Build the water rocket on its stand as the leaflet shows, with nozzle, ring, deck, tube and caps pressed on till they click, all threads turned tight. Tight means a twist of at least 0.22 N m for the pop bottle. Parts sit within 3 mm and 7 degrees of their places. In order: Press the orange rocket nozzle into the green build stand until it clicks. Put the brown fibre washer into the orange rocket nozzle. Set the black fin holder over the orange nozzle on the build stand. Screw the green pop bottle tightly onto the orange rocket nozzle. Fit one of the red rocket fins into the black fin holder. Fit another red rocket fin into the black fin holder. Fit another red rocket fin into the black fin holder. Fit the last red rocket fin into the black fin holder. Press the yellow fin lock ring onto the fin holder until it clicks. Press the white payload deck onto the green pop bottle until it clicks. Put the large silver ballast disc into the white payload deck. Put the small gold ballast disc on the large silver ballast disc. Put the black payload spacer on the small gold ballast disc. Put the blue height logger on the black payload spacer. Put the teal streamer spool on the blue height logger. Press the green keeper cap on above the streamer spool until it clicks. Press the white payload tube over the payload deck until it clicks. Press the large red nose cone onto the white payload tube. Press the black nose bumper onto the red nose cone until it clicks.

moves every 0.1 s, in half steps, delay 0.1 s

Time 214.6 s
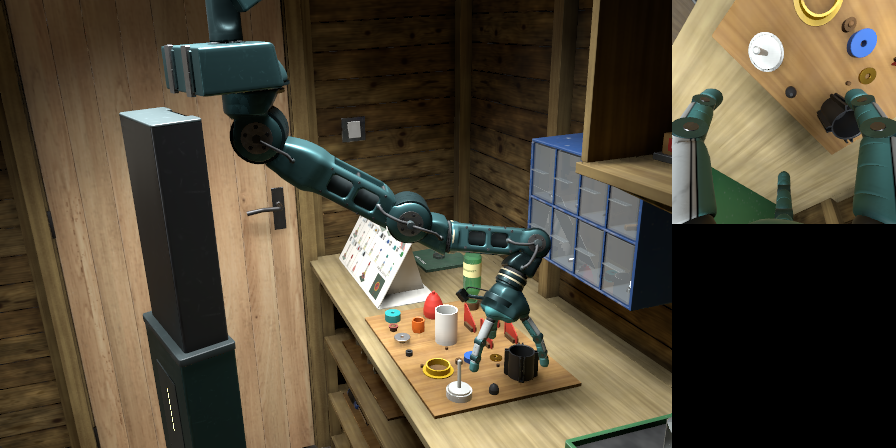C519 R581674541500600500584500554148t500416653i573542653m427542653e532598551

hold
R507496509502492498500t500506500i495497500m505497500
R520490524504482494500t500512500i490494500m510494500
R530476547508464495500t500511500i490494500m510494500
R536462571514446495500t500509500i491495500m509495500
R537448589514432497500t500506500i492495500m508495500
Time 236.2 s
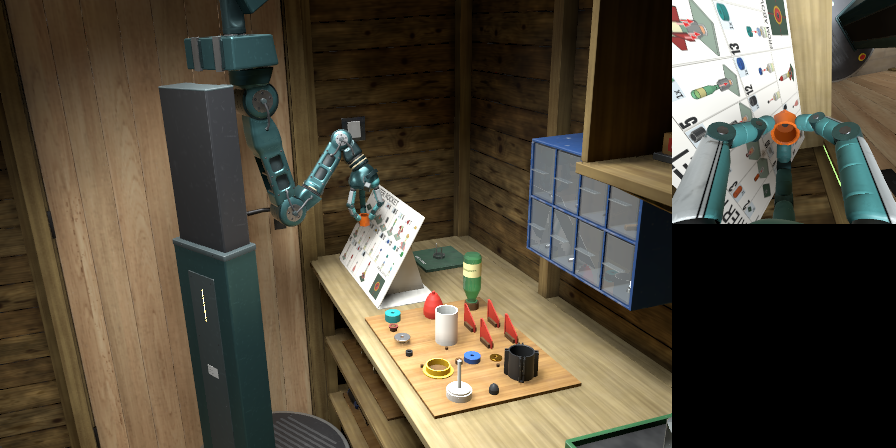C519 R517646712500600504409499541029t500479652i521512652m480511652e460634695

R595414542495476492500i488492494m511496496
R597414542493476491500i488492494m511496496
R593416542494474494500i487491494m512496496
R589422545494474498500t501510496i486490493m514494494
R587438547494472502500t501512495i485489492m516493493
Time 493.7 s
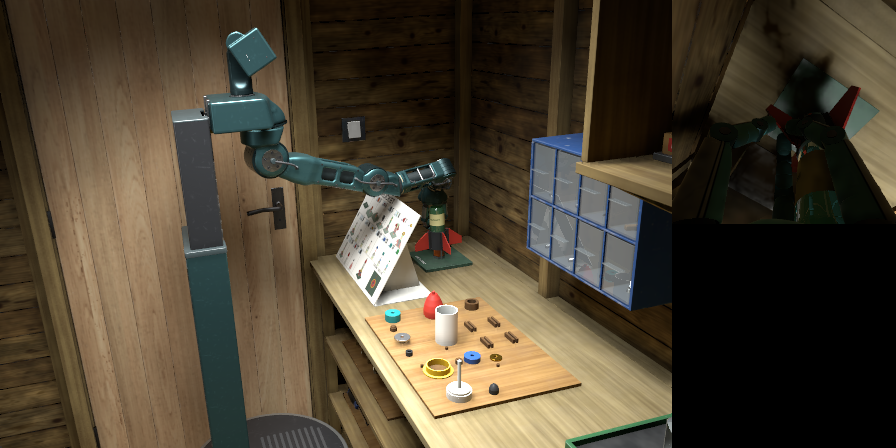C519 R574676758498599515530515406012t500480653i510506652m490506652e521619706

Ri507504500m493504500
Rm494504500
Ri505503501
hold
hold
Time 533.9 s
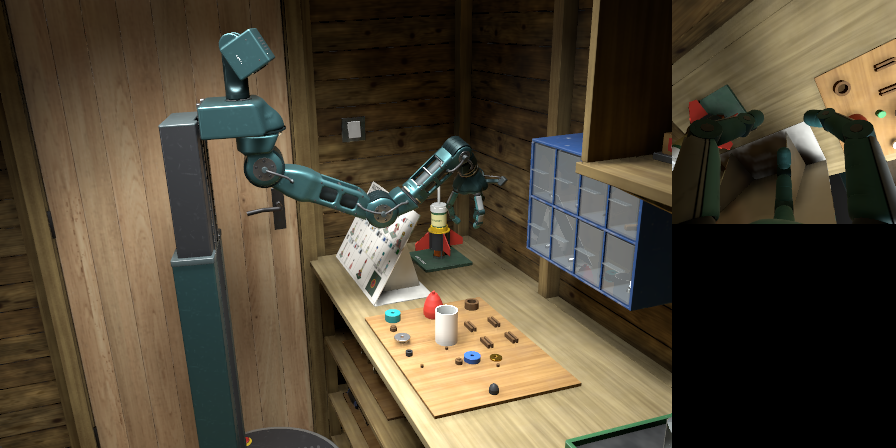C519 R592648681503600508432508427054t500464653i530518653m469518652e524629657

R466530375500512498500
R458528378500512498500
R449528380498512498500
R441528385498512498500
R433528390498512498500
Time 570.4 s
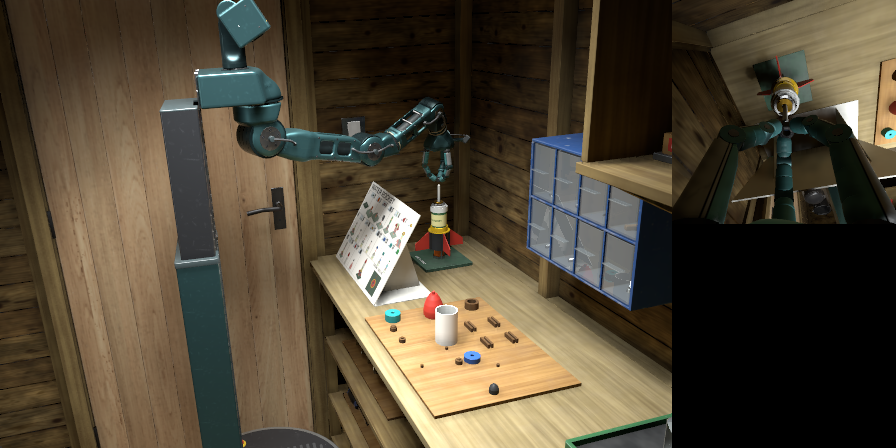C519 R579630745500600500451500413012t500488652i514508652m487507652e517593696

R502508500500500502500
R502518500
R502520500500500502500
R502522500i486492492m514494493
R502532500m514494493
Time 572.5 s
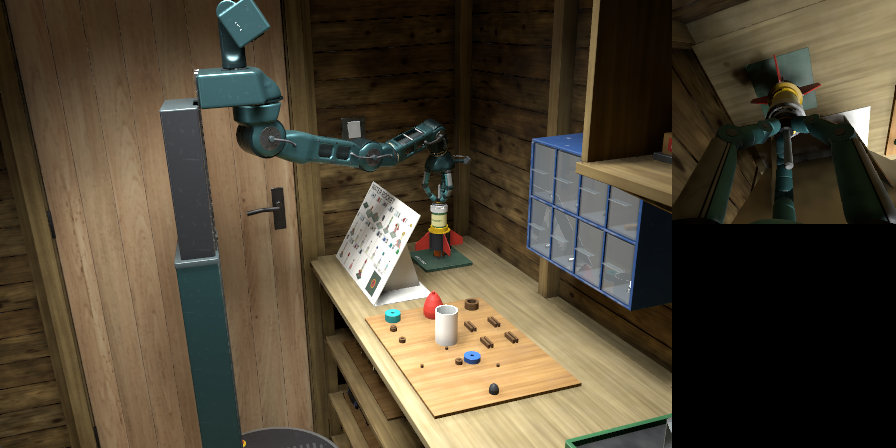C519 R579647746498600499451499413017t500486652i516509652m485508652e516597695

Rt500493500i505503500m495503500
R500494500t500496500i501501500m498501500
R500474500t500494500i504503500m495503500
R500450500t500489500i509505500m491505500
R500436500t500485500i513508500m487508500
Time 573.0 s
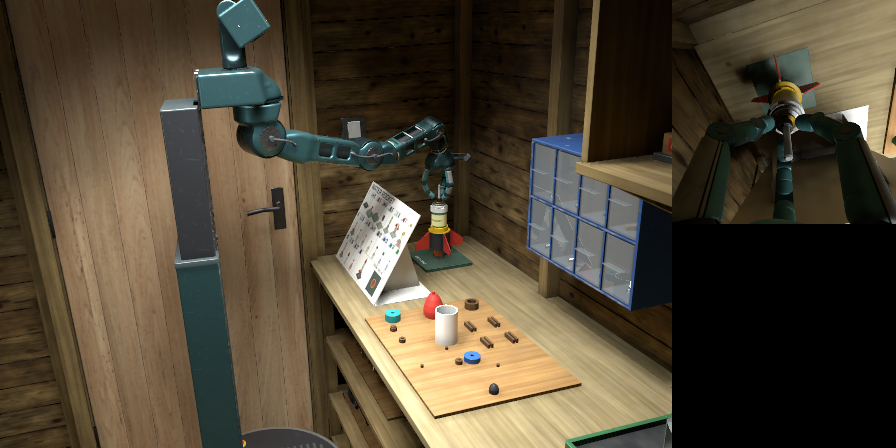C519 R579644746499600499451499413032t500476653i522513652m480512652e517596695

R502434498t500486500i513507500m487507500
R505452486500502500500t500491500i507504500
R513474469500506500500
R525500440500510500500
R537516411500514500500
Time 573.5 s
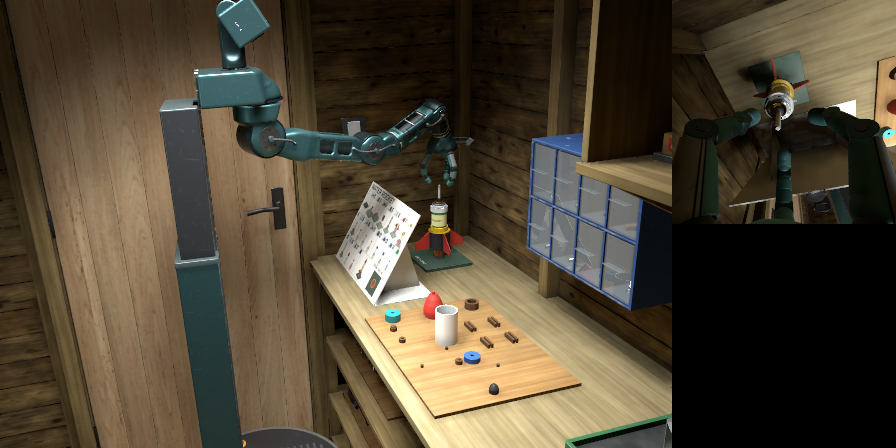C519 R581631741499600499448499415063t500460653i535520652m465520652e518592695

R539530389500518500500
R534536376500520500500
R526540372500520502500
R520538373500520500500
R514538371498520500500
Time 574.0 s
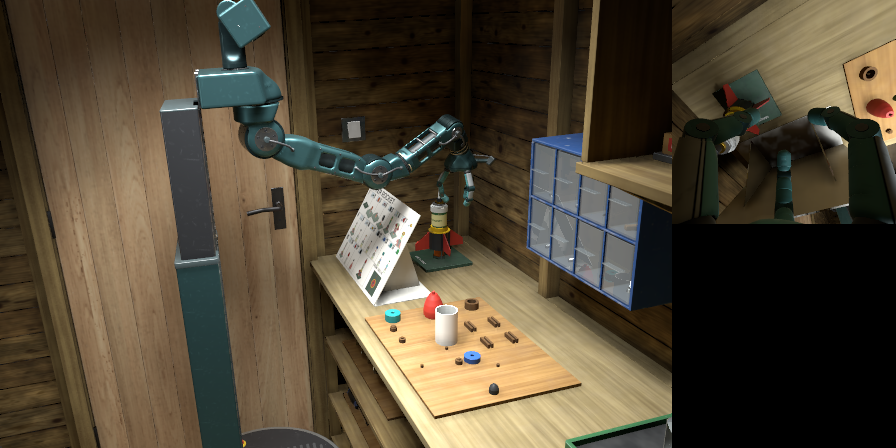C519 R590640709498600500434499425064t500460653i535520652m465520652e521606678

R508540370498522500500
R504540370500522500500
R500538370500522500500
R496538371498522500500
R494540371498522500500
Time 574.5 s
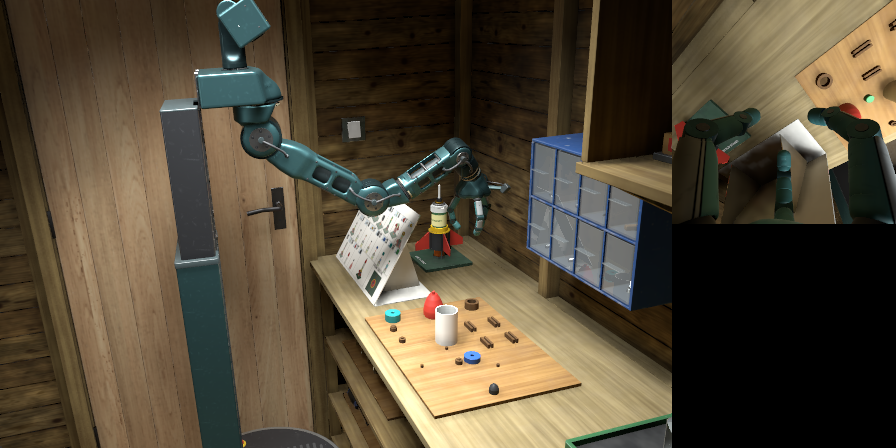C519 R592651673499600500420500441064t500460653i535520652m465520652e518619659

R494540371500522500500
R492538373500522500500
R488538373498522500500
R486538370498522500500
R482538370500524500500
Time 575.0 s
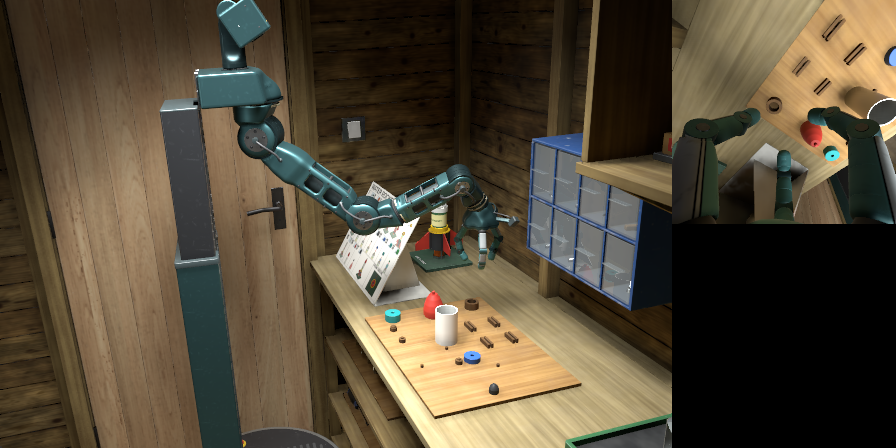C519 R589662637499600500409499459064t500460653i535520652m465520652e513626642

R480538372500524498500
R474540374498522498500
R468538375498522500500
R464538377500524500500
R461542381500522500500
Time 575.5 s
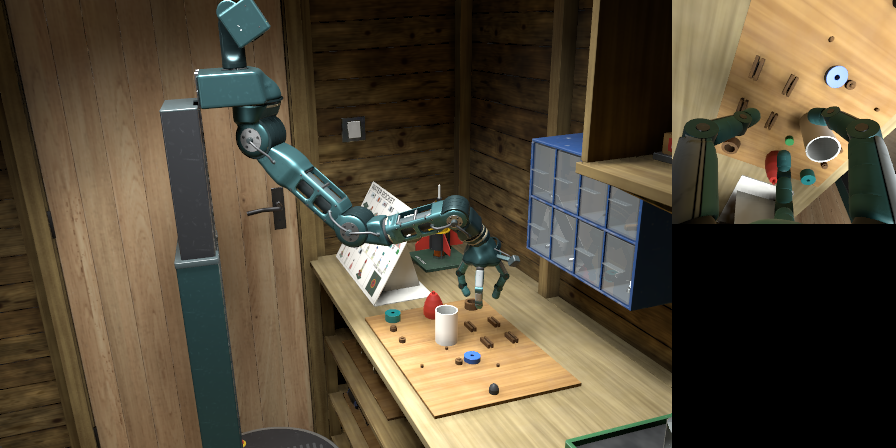C519 R582673602500600501402500480064t500460653i535520652m465520652e506628626

R462554397498520500500
R467562417498516500500
R478558452498510500500
R490544479
R496526496
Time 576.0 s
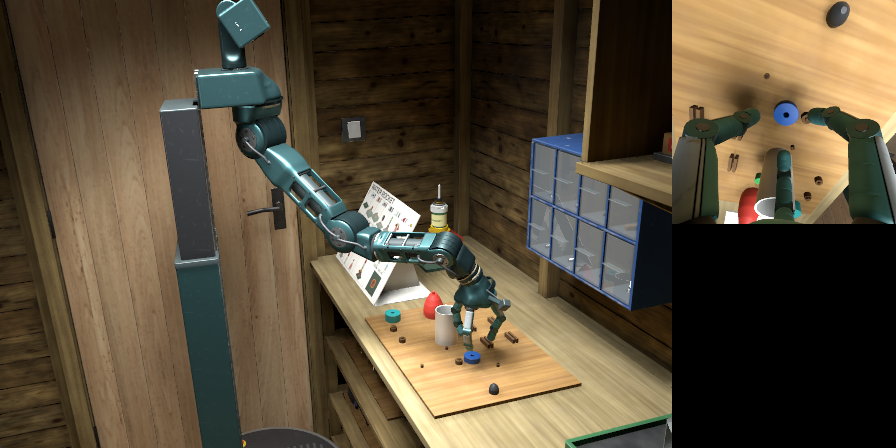C519 R573687580500600501400500495064t500460653i535520652m465520652e501628615

hold
hold
hold
R498520504t500504500i497498500m503498500
R498540506t500505500i496498500m504498500
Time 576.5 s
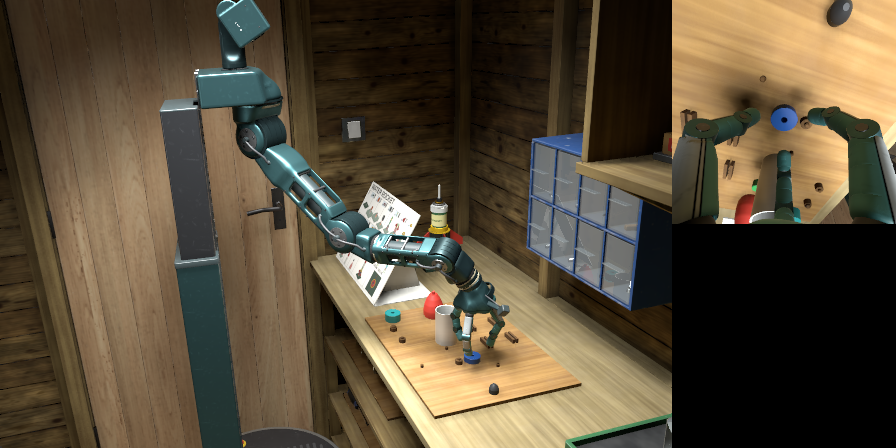C519 R573690579500600500400500495063t500460653i535520652m465520652e501628615

R500542504t500505500i496498500m504498500
R502532502t500505500i496498500m504498500
R500518500t500505500i496498500m504498500
Rt500505500i496498500m504498500
Rt500505500i496498500m504498500
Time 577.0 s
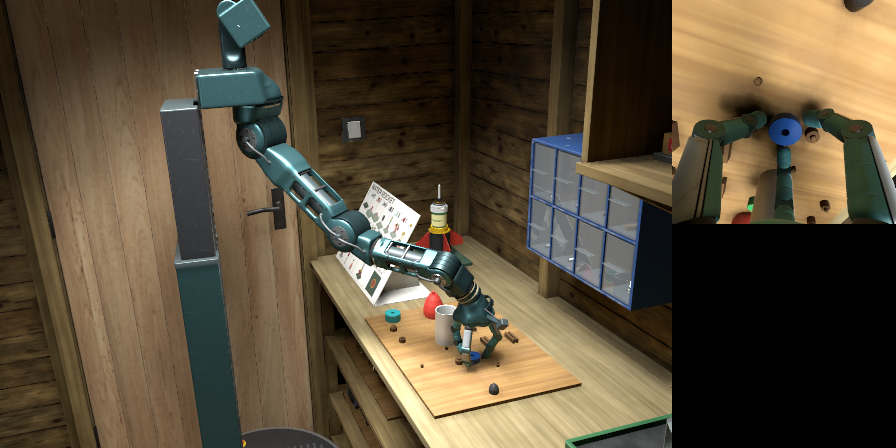C519 R573698580500600500400500495049t500469653i529517652m471517652e502627615

Rt500505500i496498500m504498500
Rt500505500i496498500m504498500
Rt500505500i496498500m504498500
R500496500t500505500i496498500m504498500
R502478500t500501499i499499499m501499499
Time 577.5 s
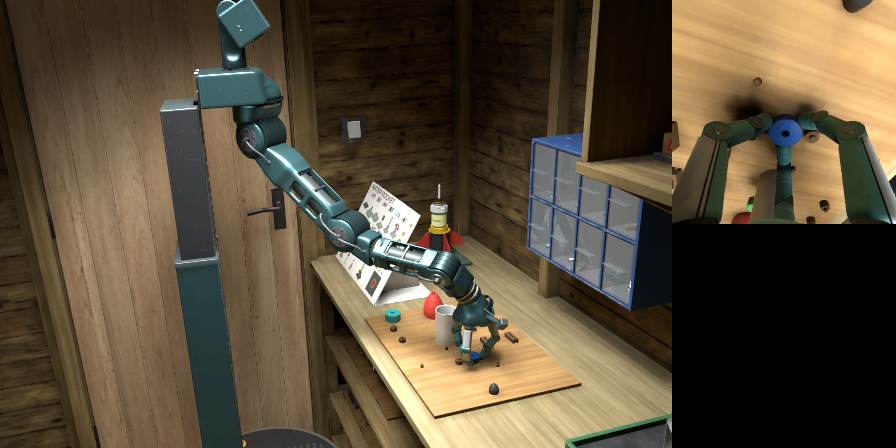C519 R573698580500600500400500495037t500476653i524514653m476514653e501627615

R504454502t500505497i493496497m506496497
R509424515500498500500t500509496i488493495m512493495
R516404529500494500500t500511496i486492494m514492494
R523408558500488500500
R531422585500484500500
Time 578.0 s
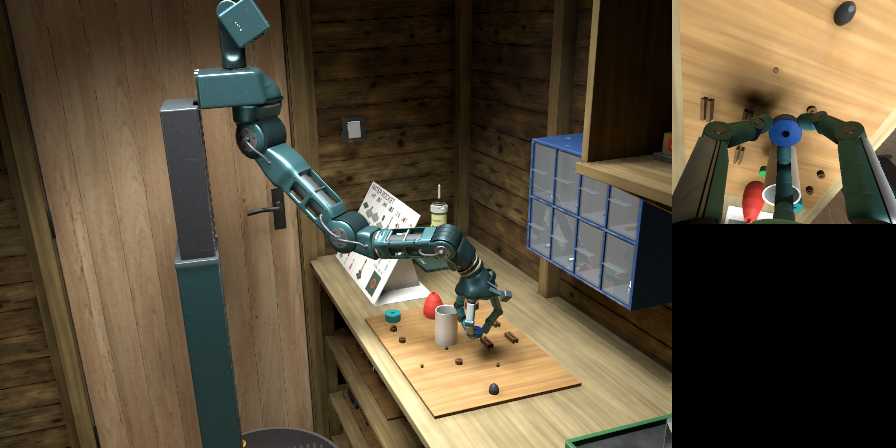C519 R576680585501600500400501492034t500477652i523513652m477513652e501629617

R536440605500482502500
R535454615502478502500
R532462621502478500500
R528464623500478500500
R522464622500478500500
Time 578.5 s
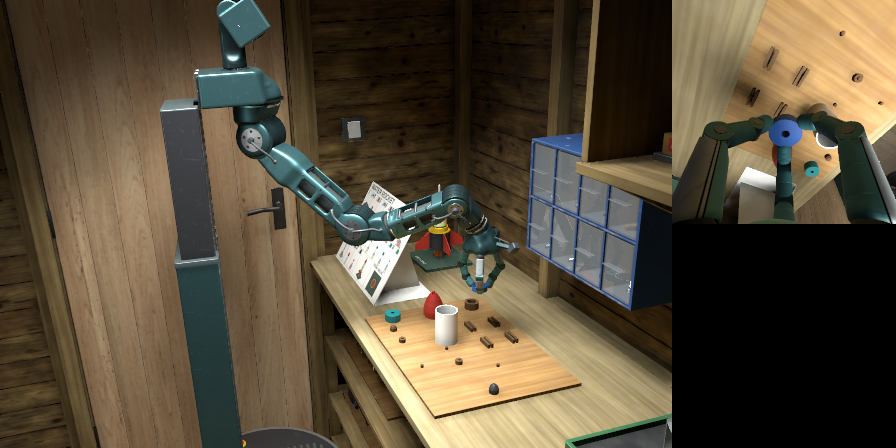C519 R585666615500600500404500473034t500477652i523513652m477513652e508628629

R520462622502478500500
R518462624502476500500
R514462626500478500500
R510462623500478500500
R506462625500478500500
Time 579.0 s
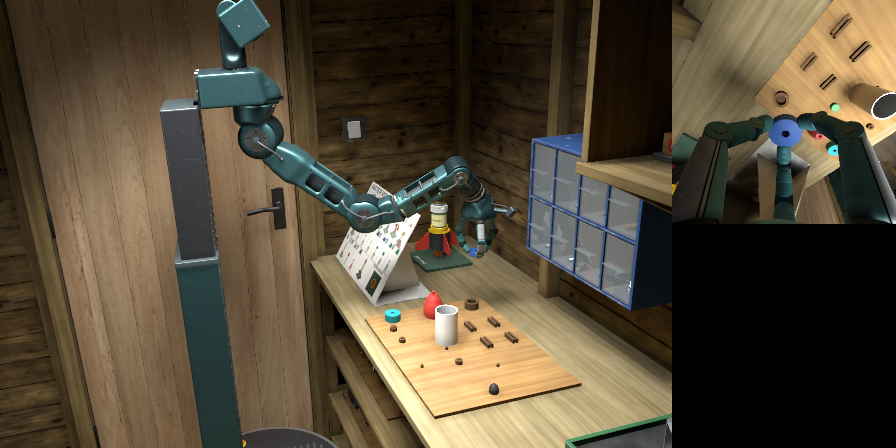C519 R590655650500600500412500453034t500477652i523513652m477513652e514626644

R504462625502478500500
R504462625502478500500
R504462625500478500500
R500462624500480500500
R496462624502480500500
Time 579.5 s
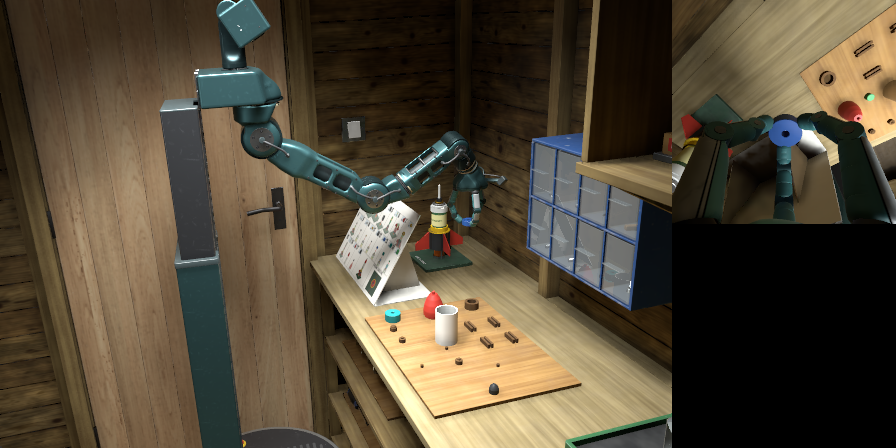C519 R591645684500600499424500435034t500477652i523513652m477513652e519618661

R492462624502480500500
R488462623500480500500
R482462623500480500500
R476462622502480500500
R470464618502480500500
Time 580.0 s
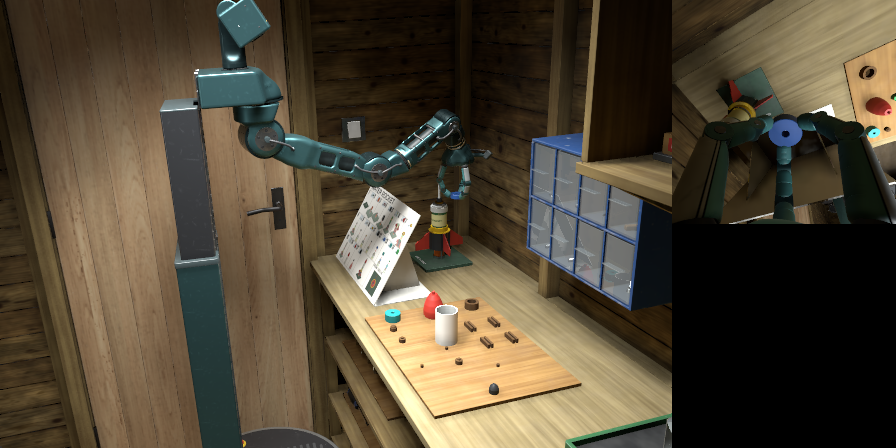C519 R588634719500600500438499422034t500477652i523513652m477513652e521604680

R465468610502482498500
R464476595502484498500
R472492568500488500500
R483504541500494500500
R493506517
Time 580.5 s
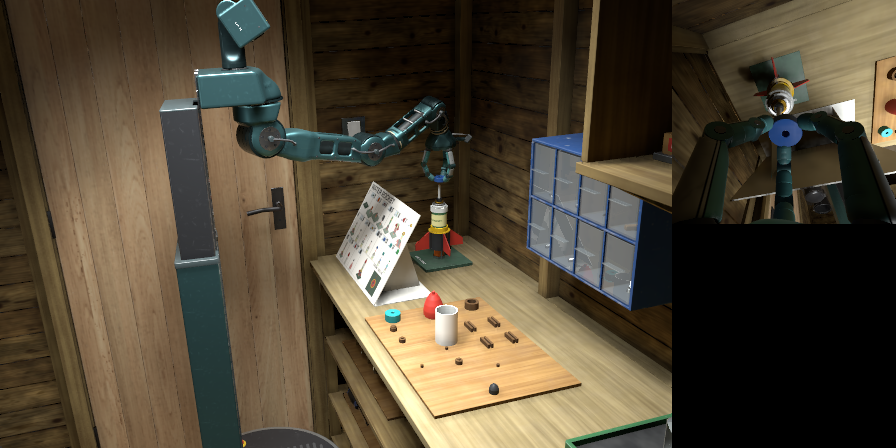C519 R579629744500600500450499413034t500477652i523513652m477513652e518593695

R500504504502498500500
hold
R500498498
hold
hold
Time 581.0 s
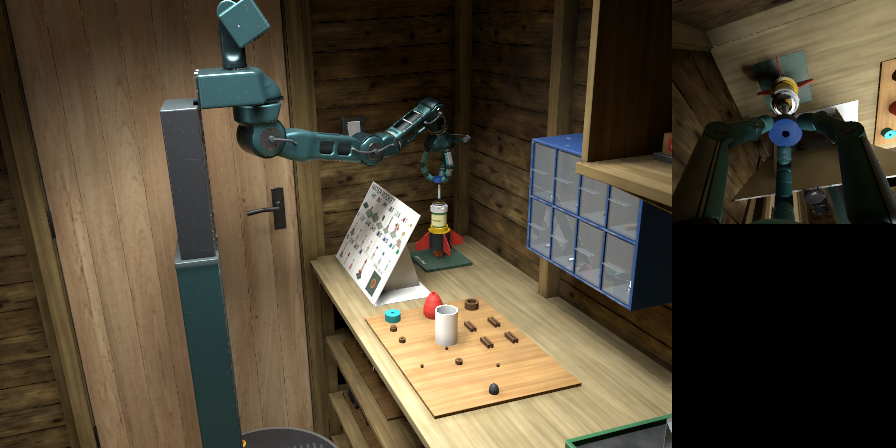C519 R579630745500600501451500413034t500477652i523513652m477513652e518593696

R502510500500500502500
R504522500500500504500
R504526500
R502528500
R500540500
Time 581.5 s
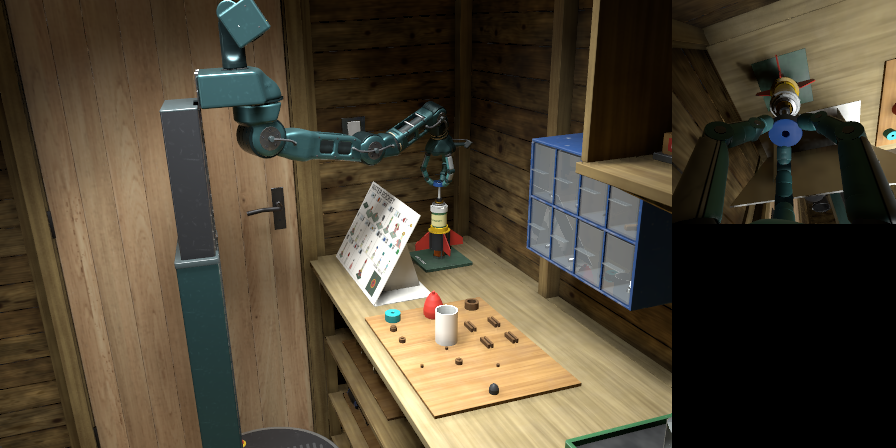C519 R579634745498600500451499413034t500477652i523513652m477513652e518592695

R498550500
R498542502
R500528502
R500514500498500498500
R498504500
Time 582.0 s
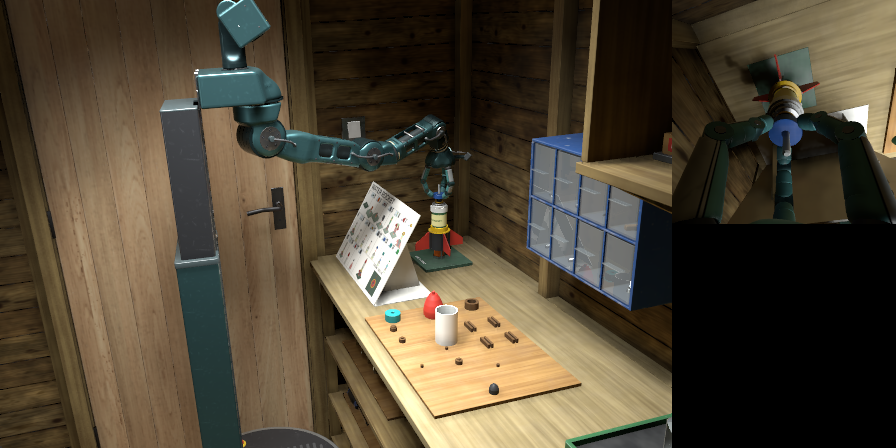C519 R579644746498600500451499413034t500477652i523513652m477513652e517597695

R498500500500500500500
hold
hold
R500502500t500507498i491495497m509495497
Rt500502499i498499499m502499499
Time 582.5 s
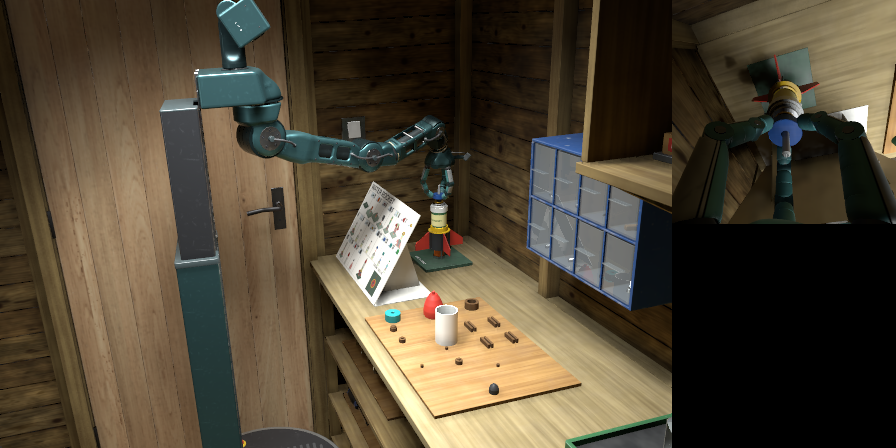C519 R579644746499600500451499413034t500477652i523513652m477513652e516597695

R500504500t500499500i501500500m499500500
Rt500499500i501501500m499501500
Rt500498500i501501500m499501500
Rt500497500i502501500m498501500
Rt500492500i505503500m495503500
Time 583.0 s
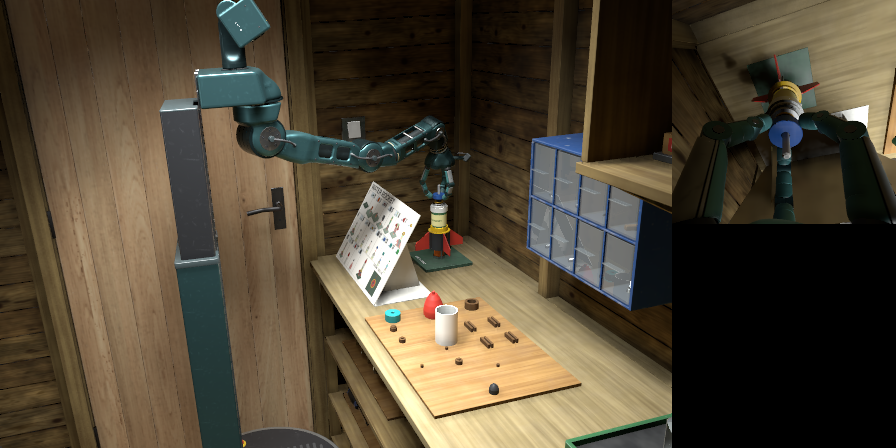C519 R579645746499600500451499413038t500474652i525514652m475514652e516598695

R500492500t500496500i503502500m497502500
R500472500t500492500i506504500m493504500
R500452500t500489500i510506500m490506500
R500436500i508504500m492504500
R502432496t500494500
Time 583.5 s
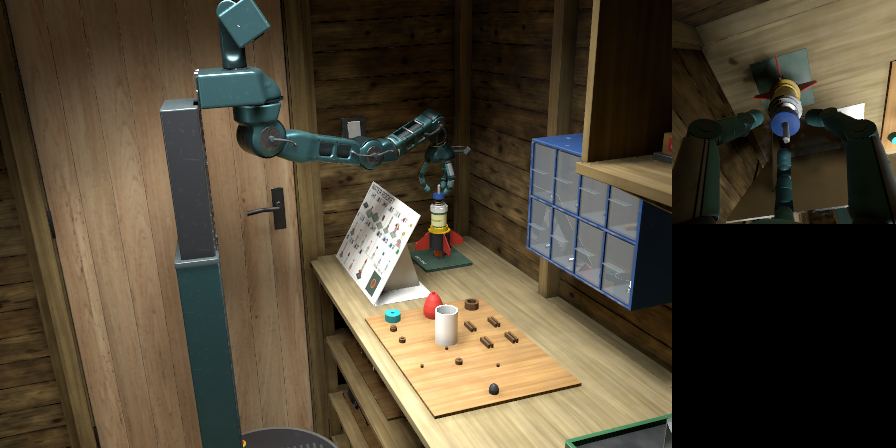C519 R579638746499600500451499413062t500461652i534520652m466520652e517596695

R508446481500502500500
R515470459500504502500
R524508432500508502500
R529538408500510502500
R525558394500510502500
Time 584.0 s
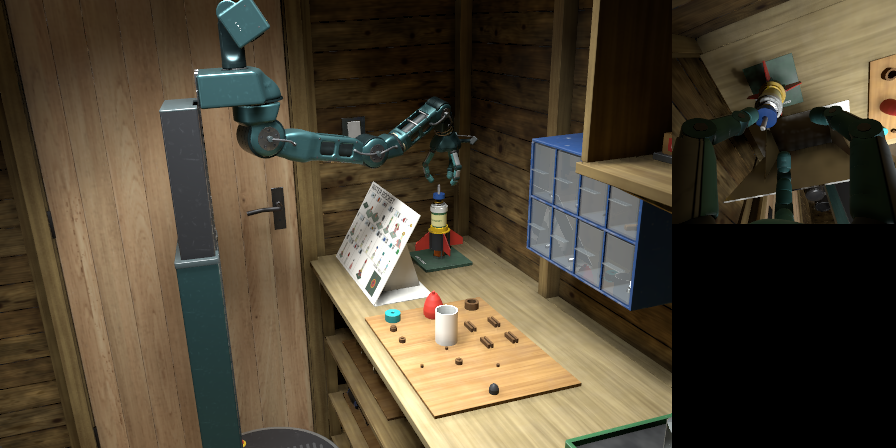C519 R583630734498600500447499415068t500458652i537521652m463521652e520594691

R517564387500510500500
R507568384500510500500
R499566384500510500500
R489564385500508502500
R479562384500510502500
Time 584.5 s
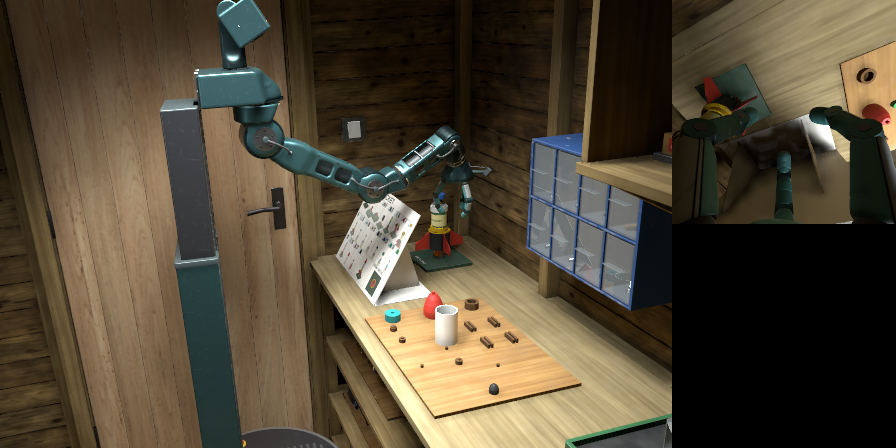C519 R586648703498600501439500421068t500458652i537521652m463521652e518614673

R469560385500510500500
R461558387498510500500
R451556390498510500500
R440552393500510500500
R430548398500510500500
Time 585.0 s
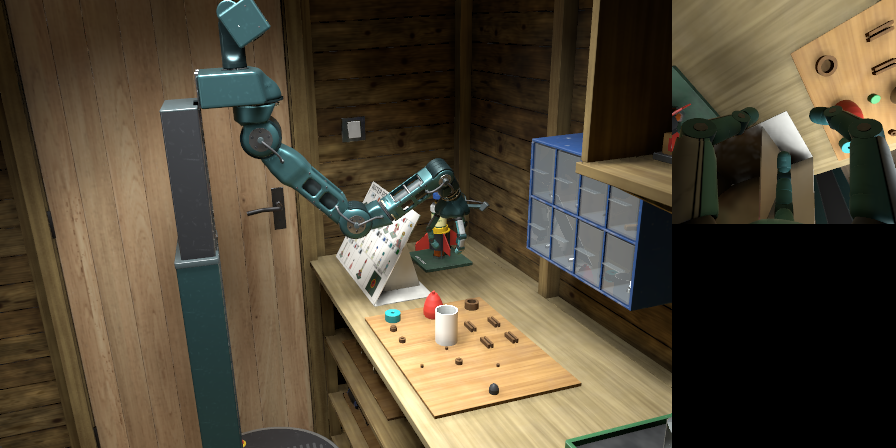C519 R575664671498600501432500427068t500458652i537521652m463521652e506633656

R419544403498510502500
R411540411498510500500
R402536418500510500500
R393532427498510500500
R393530437498510500500
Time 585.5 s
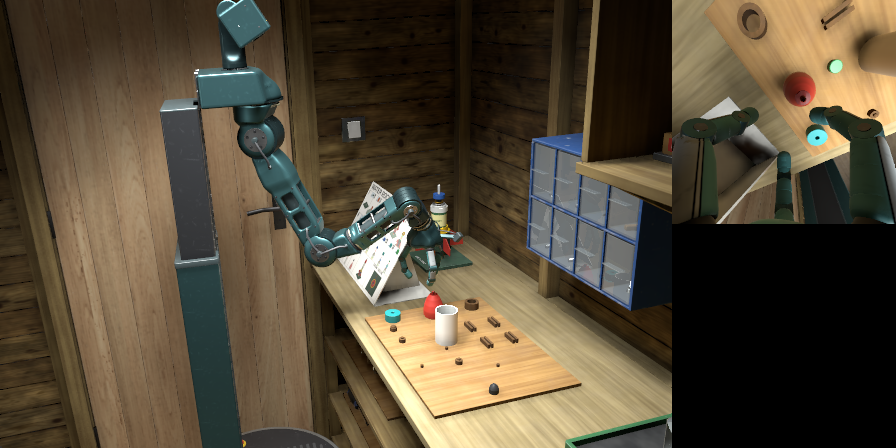C519 R550675646500600502425501434068t500458652i537521652m463521652e483649645

R404538452498508500500
R424548470498506502500
R455550484500504502500
R480542494
R494526498
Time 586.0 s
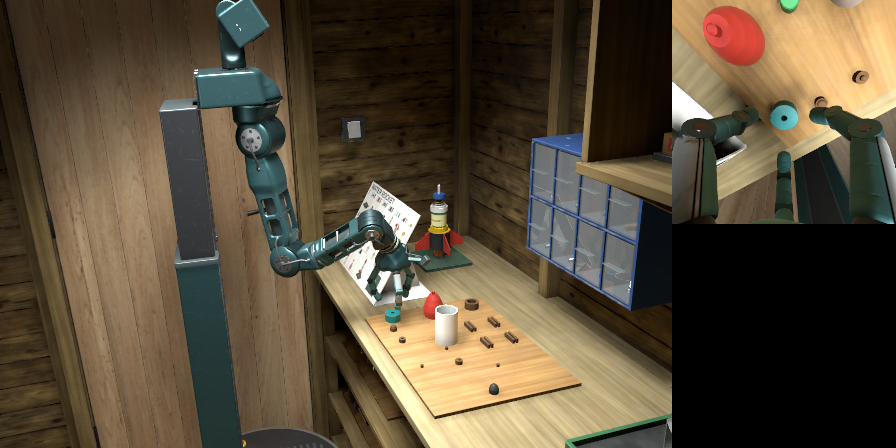C519 R530687637500600501421501439068t500458652i537521652m463521652e460656646

R500508498498502500500
hold
hold
R498520506500498502500t500503500i497498500m503498500
R497540510t500505500i496498500m504498500
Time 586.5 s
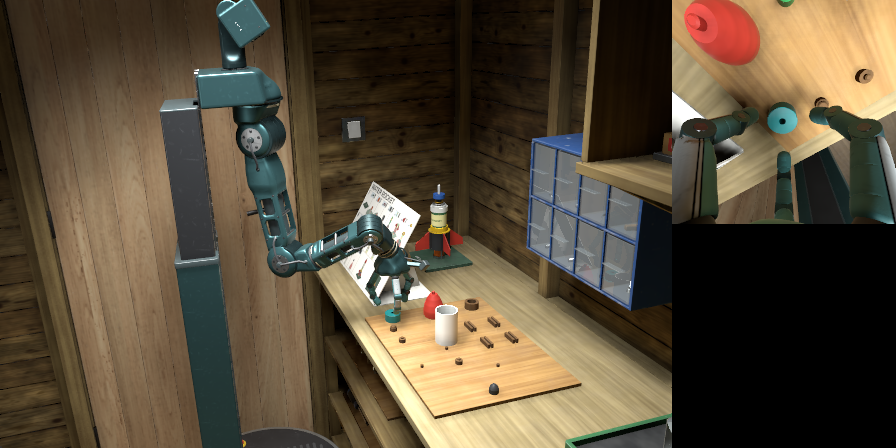C519 R530689637500600500421500439068t500458652i537521652m463521652e458656647

R500542506t500505500i496498500m504498500
R500534502t500505500i496498500m504498500
R500520500t500505500i496498500m504498500
Rt500505500i496498500m504498500
Rt500505500i496498500m504498500
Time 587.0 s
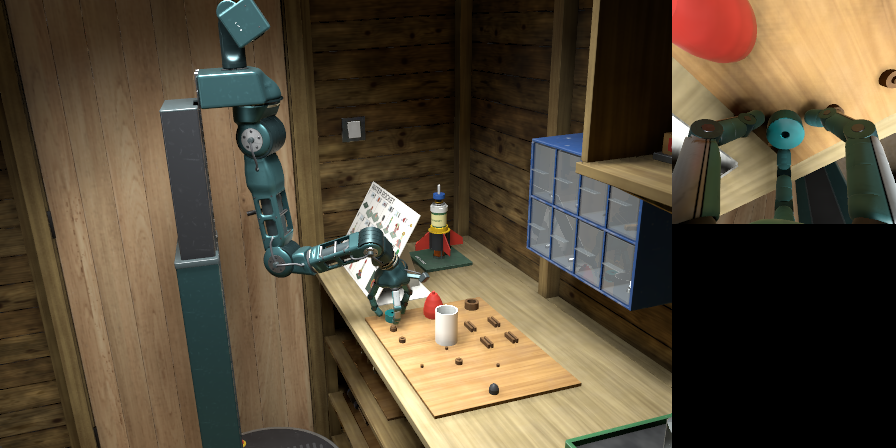C519 R529698638499600500421500438053t500466652i531518652m469518652e456656648

Rt500505500i496498500m504498500
Rt500505500i496498500m504498500
Rt500505500i496498500m504498500
Rt500505500i496498500m504498500
R500496500t500501500i500500501m504498500
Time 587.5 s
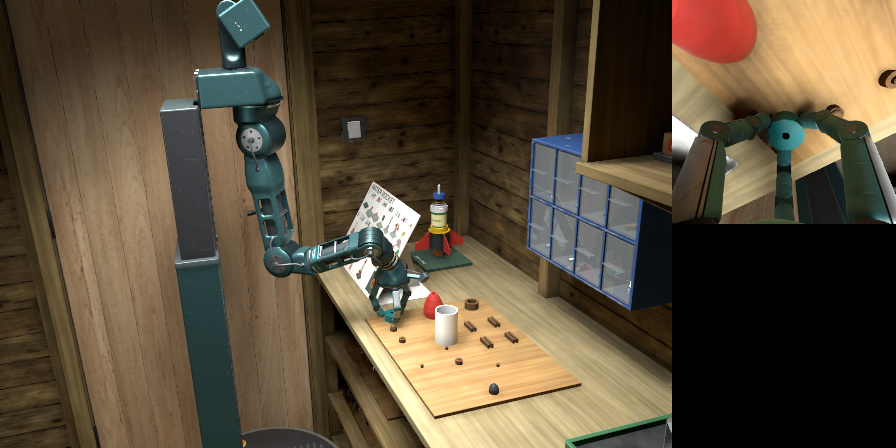C519 R529698638500600500421500438041t500473653i526515653m474515652e456656648

R502478500t500503499i496498499m503498499
R504456500t500507497i490494496m508495497
R514428503t500508497i489494495m509495496
R529410508500498500500
R551416516500496502500t500508497m510495496
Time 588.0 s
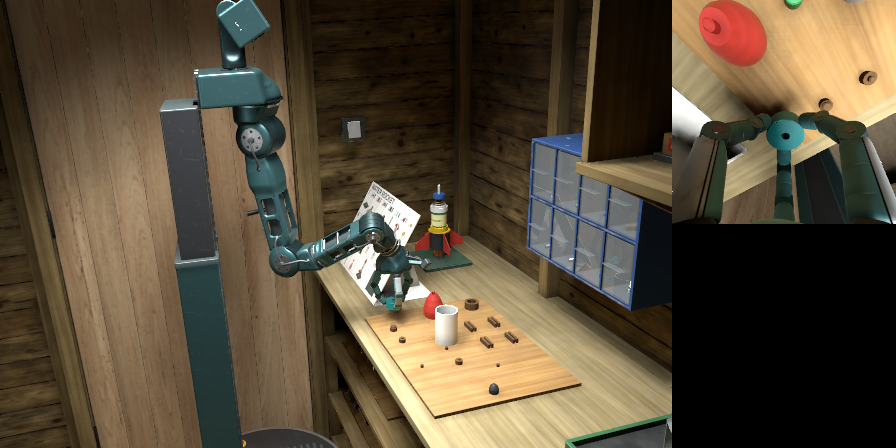C519 R532685638500600500421500438038t500474652i524514652m476514652e459656647

R572432524500494502500t500509497i489494496m510494496
R593450538502492502500
R604460551502490502500m511494496
R603460562500490500500t500509496i488493495m512493495
R599456572500492500500t500511496i487492495m513493495
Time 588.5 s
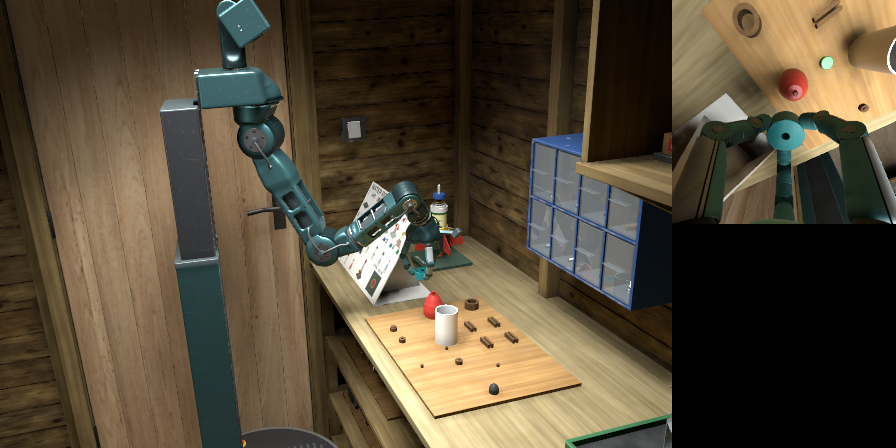C519 R555670648498600500426499433038t500475652i524514652m476514652e485648644

R590450579500492498500
R580446583500490498500t500510496
R571444588500490498500
R565440591500492498500
R554436597502492498500
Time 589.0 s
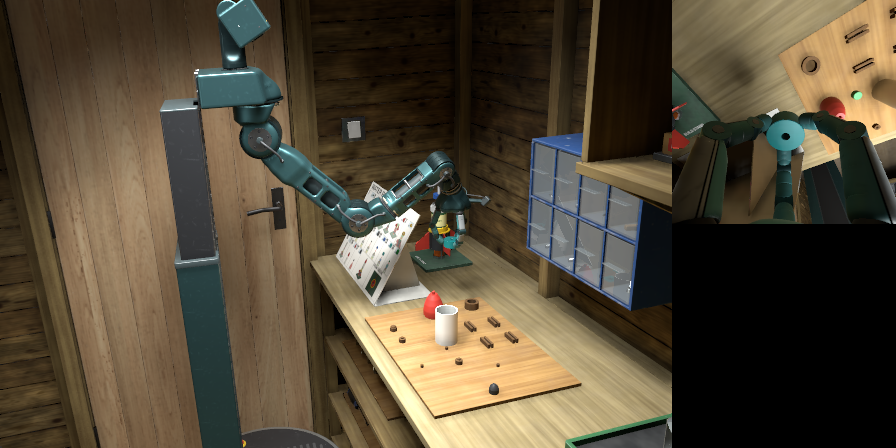C519 R578655671498600500432498426037t500475652i524514652m476514652e508632653

R544434600502492500500
R536430601500492498500
R528428603500490498500
R518426604500490498500
R508426603500492498500
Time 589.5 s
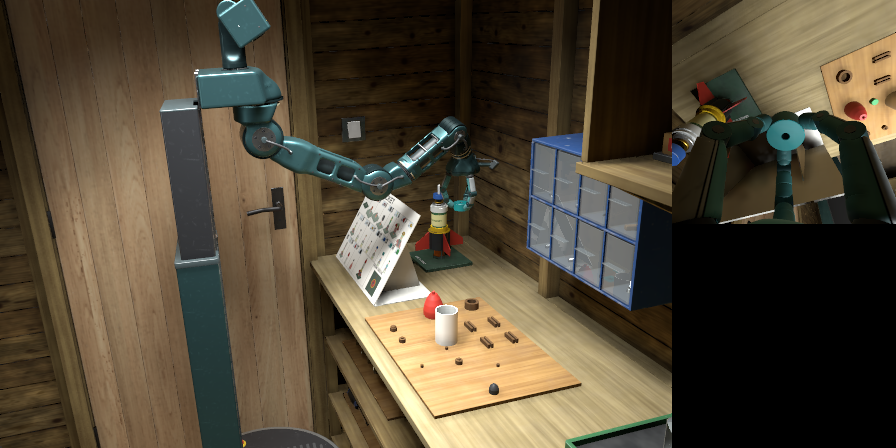C519 R588636699498600500439498421037t500475652i524514652m476514652e521611669

R500424602500492498500
R494422600502492498500
R484422599502490498500
R476424594500490498500
R473438586500492498500
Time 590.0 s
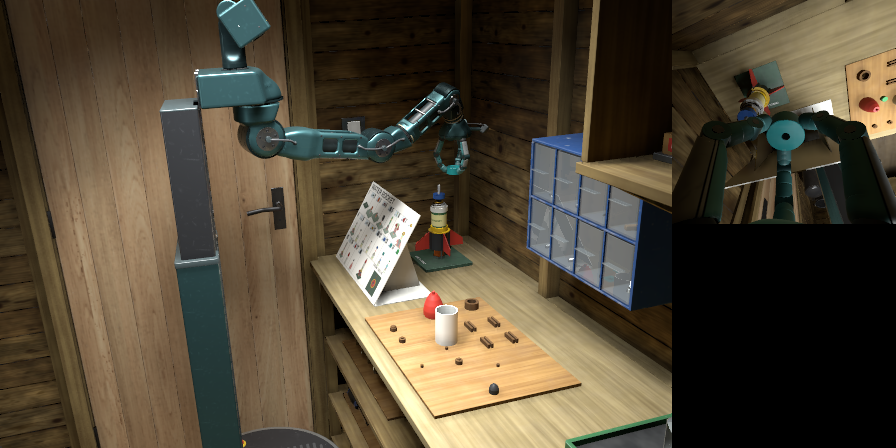C519 R587615727499600500446499416037t500475652i524514652m476514652e524588685

R472462576502494498500
R475502560502494500500
R482538547500496500500
R488570529500498500500
R491588515
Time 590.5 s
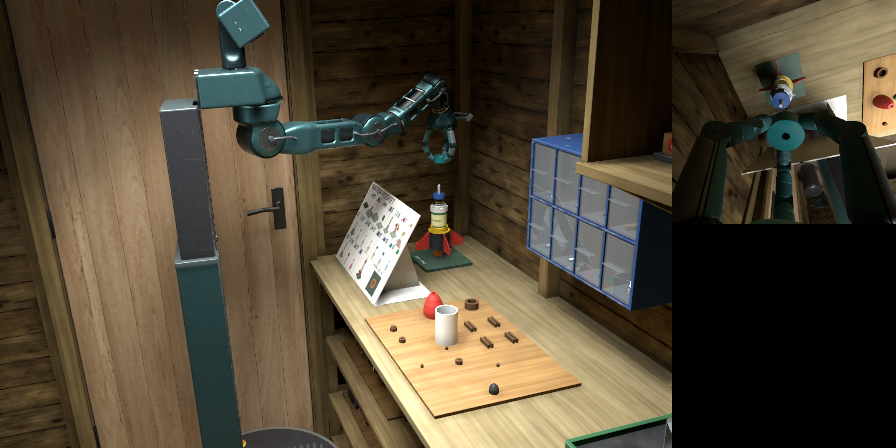C519 R580614745499600499450499413037t500475652i524514652m476514652e520579696

R494576506502498498500
R494552500
R496526498500500500500
hold
hold
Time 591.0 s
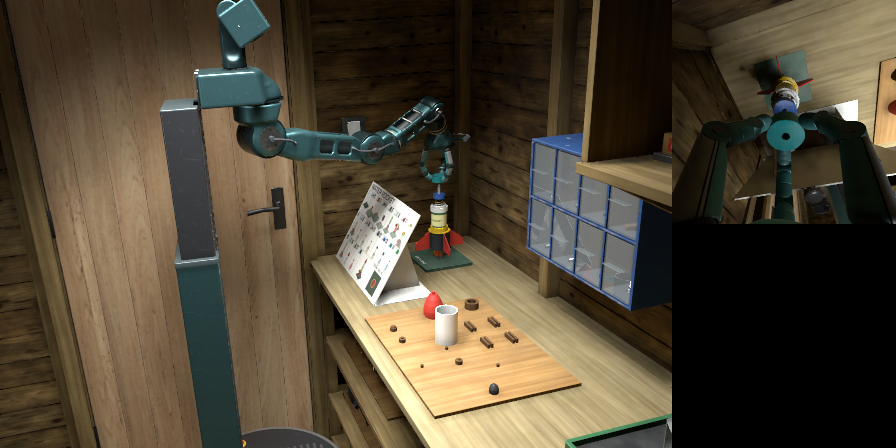C519 R579629746500600500451500413037t500475652i524514652m476514652e518592696

hold
R502508500
R504518498
R502520498
R500520500
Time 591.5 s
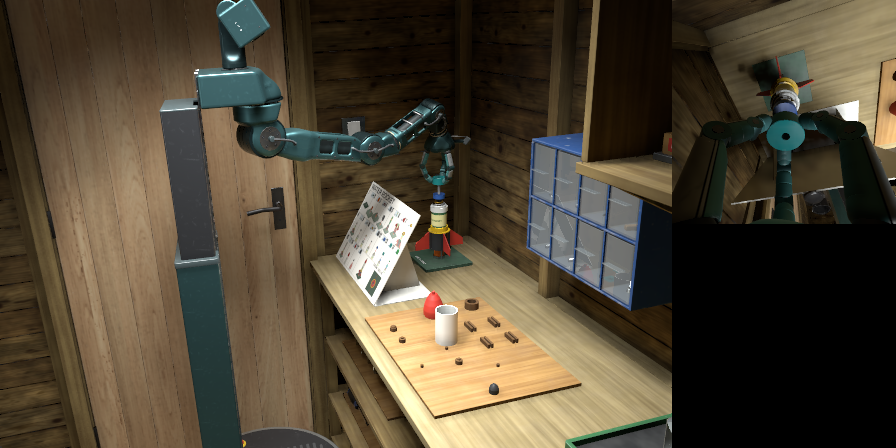C519 R579632745500600500451500413037t500475652i524514652m476514652e518592696

R500526500
R500534500
R500532500
R500522502
R500510502
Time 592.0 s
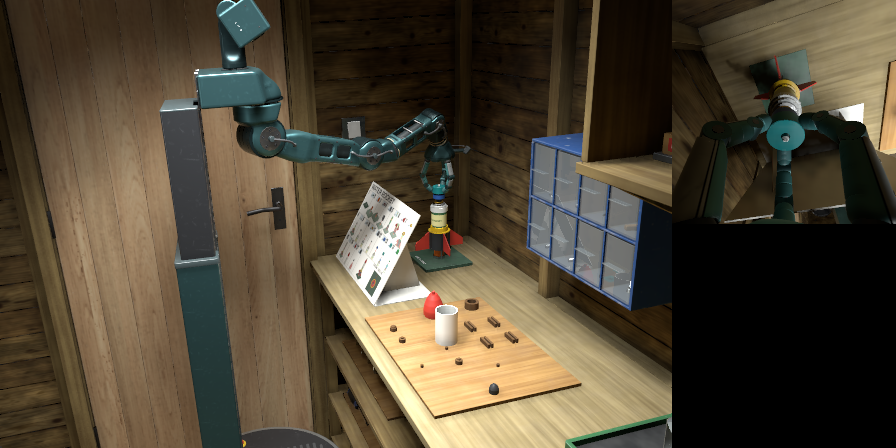C519 R579639745499600500451500413037t500475652i524514652m476514652e517596695

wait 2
Rt500505498i493496497m507496497
R500502500t500501500i499500500m501500500
Rt500499500i501500500m499500500
R500498500t500498500i501501500m499501500
R500486500t500498500i502501500m498501500
R500470500t500498500i502501500m498501500
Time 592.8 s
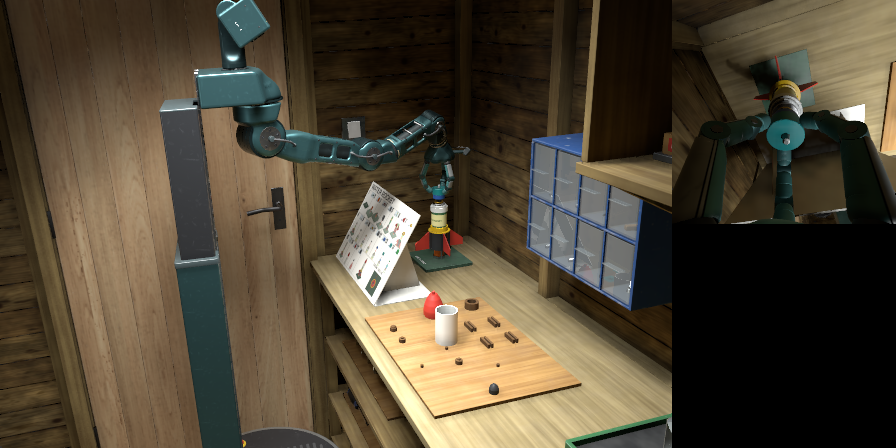C519 R579640746500600500451500413041t500473652i526515652m474515652e517596695

R500464500t500493500i505503500m494503500
R500466500t500493500m496502500
R500480500i503501500
R500494500
Rt500499500
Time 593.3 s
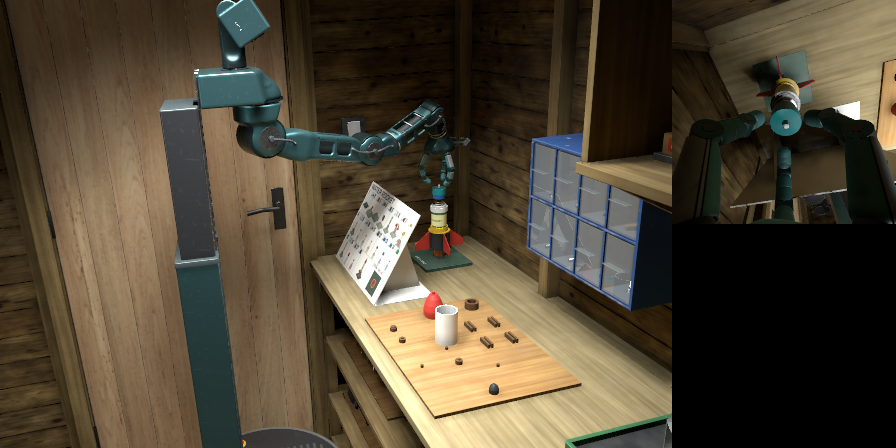C519 R579632746500600500451500413054t500465653i531518652m470517652e517593696

hold
R500498498t500503500i498499500m502499500
R503486490t500503499i497498499m503498499
R510478479498498500500t500506498i493496498m507496498
R520490453496498502500t500501500i499500500m500500501
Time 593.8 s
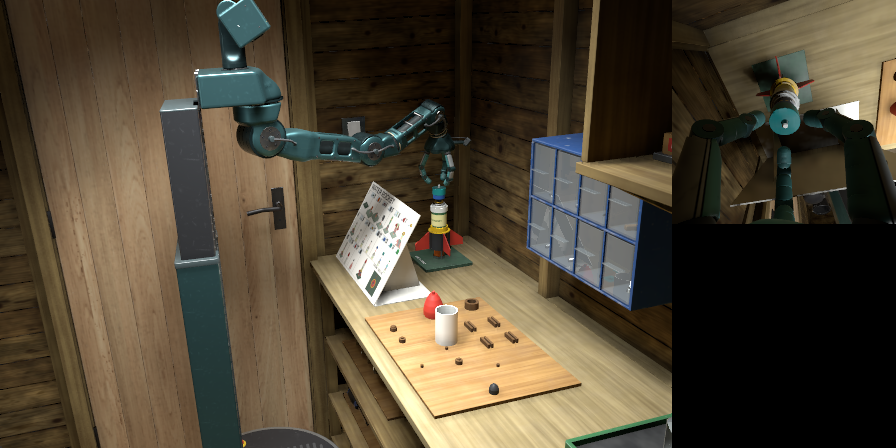C519 R579631745500600500451500413051t500467652i530517652m471517652e518593696

R528512426494498502500t500503499i496498499m504498499
R532536404494498502500t500499501i501501501m499501501
R531552392494496504500t500502500i497498500m504498499
R527558386494496504500t500499501i501501501m498501501
R521558385494496504500
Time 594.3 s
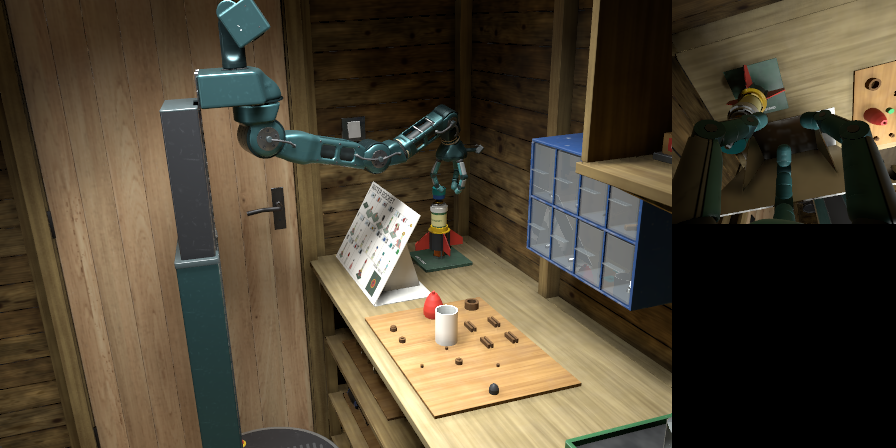C519 R586636724498600495453495412044t500469652i526515652m474515652e522598685

R515558385496496504500
R509558384496494504500
R503558384
R497558383498494502500
R491558383498494502500
